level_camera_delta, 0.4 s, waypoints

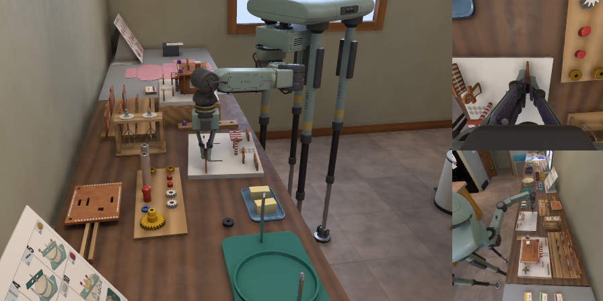R -63 601 1180, 0 100 -1, -100 0 -8, 4. Base. Camera 678, 0 45 89, 100 -1 0

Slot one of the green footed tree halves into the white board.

R500500500500500500518 B500500500
